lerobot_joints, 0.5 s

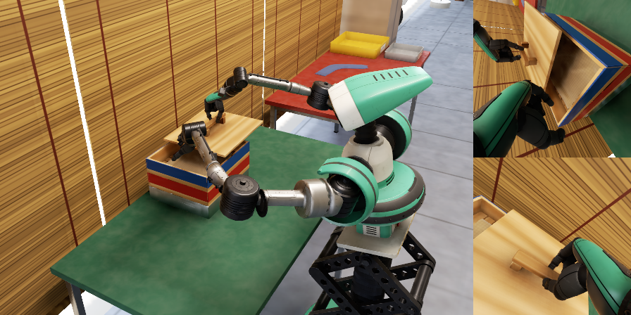R joints 107 26 -78 69 64 -77 43, 689 -106 275, 5 0 -100, 100 0 5, 7, tips 15 31 124, 15 61 125, 7 45 63, -10 42 56, -22 42 51. L joints 113 50 -94 89 99 -48 -62, 658 165 257, 66 14 -74, -9 99 11, 29, tips 15 -16 124, 15 -78 125, 7 -43 74, -10 -40 66, -22 -39 59. Torso joints 213. Base. Camera -245 1289 1095, 44 -74 -51, -86 -51 -1
{"right_j1.pos": 106.8, "right_j2.pos": 25.6, "right_j3.pos": -77.9, "right_j4.pos": 69.3, "right_j5.pos": 63.8, "right_j6.pos": -77.4, "right_j7.pos": 43.4, "right_grip.pos": 7, "right_thumb_x.pos": 14.7, "right_thumb_y.pos": 31.0, "right_thumb_z.pos": 124.2, "right_index_x.pos": 15.4, "right_index_y.pos": 60.9, "right_index_z.pos": 125.5, "right_middle_x.pos": 7.0, "right_middle_y.pos": 44.8, "right_middle_z.pos": 62.9, "right_ring_x.pos": -10.3, "right_ring_y.pos": 42.0, "right_ring_z.pos": 56.4, "right_little_x.pos": -21.8, "right_little_y.pos": 41.6, "right_little_z.pos": 51.4, "left_j1.pos": 113.3, "left_j2.pos": 50.0, "left_j3.pos": -93.6, "left_j4.pos": 89.2, "left_j5.pos": 99.2, "left_j6.pos": -48.1, "left_j7.pos": -62.0, "left_grip.pos": 30, "left_thumb_x.pos": 15.1, "left_thumb_y.pos": -16.1, "left_thumb_z.pos": 124.2, "left_index_x.pos": 15.2, "left_index_y.pos": -77.5, "left_index_z.pos": 125.2, "left_middle_x.pos": 6.5, "left_middle_y.pos": -43.1, "left_middle_z.pos": 74.1, "left_ring_x.pos": -10.0, "left_ring_y.pos": -40.2, "left_ring_z.pos": 65.8, "left_little_x.pos": -21.6, "left_little_y.pos": -39.4, "left_little_z.pos": 59.5, "t1.pos": 212.7, "forward.pos": 0.0, "left.pos": 0.0, "turn_left.pos": 0.0}

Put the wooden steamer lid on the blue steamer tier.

{"right_j1.pos": 107.2, "right_j2.pos": 9.4, "right_j3.pos": -79.2, "right_j4.pos": 57.0, "right_j5.pos": 60.7, "right_j6.pos": -76.9, "right_j7.pos": 47.9, "right_grip.pos": 0, "right_thumb_x.pos": 20.1, "right_thumb_y.pos": 70.9, "right_thumb_z.pos": 104.2, "right_index_x.pos": 23.7, "right_index_y.pos": 23.2, "right_index_z.pos": 103.5, "right_middle_x.pos": 6.9, "right_middle_y.pos": 44.3, "right_middle_z.pos": 63.2, "right_ring_x.pos": -10.1, "right_ring_y.pos": 41.8, "right_ring_z.pos": 56.6, "right_little_x.pos": -21.2, "right_little_y.pos": 40.9, "right_little_z.pos": 51.6, "left_j1.pos": 113.2, "left_j2.pos": 50.0, "left_j3.pos": -93.7, "left_j4.pos": 89.3, "left_j5.pos": 99.1, "left_j6.pos": -47.9, "left_j7.pos": -61.8, "left_grip.pos": 31, "left_thumb_x.pos": 15.6, "left_thumb_y.pos": -15.5, "left_thumb_z.pos": 124.4, "left_index_x.pos": 15.3, "left_index_y.pos": -78.2, "left_index_z.pos": 125.4, "left_middle_x.pos": 6.5, "left_middle_y.pos": -43.5, "left_middle_z.pos": 73.5, "left_ring_x.pos": -10.1, "left_ring_y.pos": -40.2, "left_ring_z.pos": 65.8, "left_little_x.pos": -21.4, "left_little_y.pos": -39.1, "left_little_z.pos": 59.4, "t1.pos": 214.2, "forward.pos": 0.1, "left.pos": 0.0, "turn_left.pos": 0.0}
